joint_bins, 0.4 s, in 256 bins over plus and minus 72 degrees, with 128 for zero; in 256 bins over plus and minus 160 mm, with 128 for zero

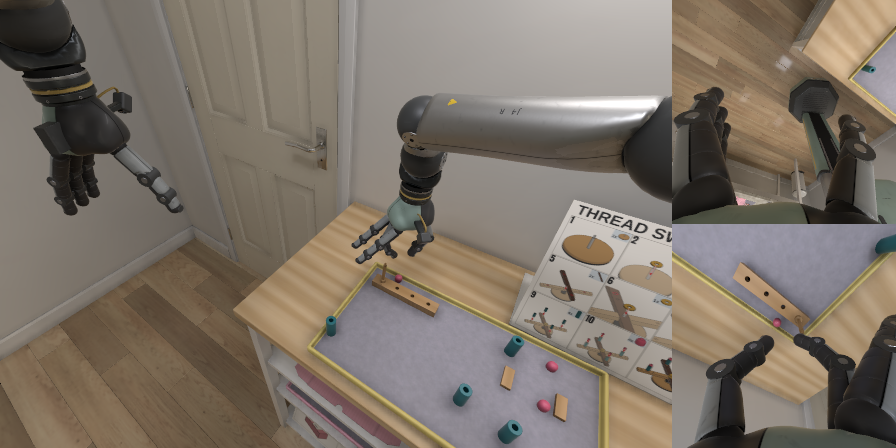R joints 112 10 -120 71 -71 29 47, 629 -78 143, 0 0 -100, -25 97 0, 22, tips 0 -21 145, 23 103 129, 0 19 147, -23 103 129. L joints -14 143 25 103 -76 49 -141, 471 373 353, 0 -1 -100, 0 -100 1, 126, tips 0 76 145, 23 -74 147, 0 -74 147, -23 -74 147. Torso joints 726. Base. Camera 144 18 612, 76 9 -64, 12 -99 1

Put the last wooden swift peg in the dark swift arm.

128 127 127 126 127 129 127 45 128 128 128 128 128 128 128 128 128 128 128 128 128 128 128 127 128 128 128 255 128 128 128 128 128 128 128 128 128 128 128 128 128 134 140 132
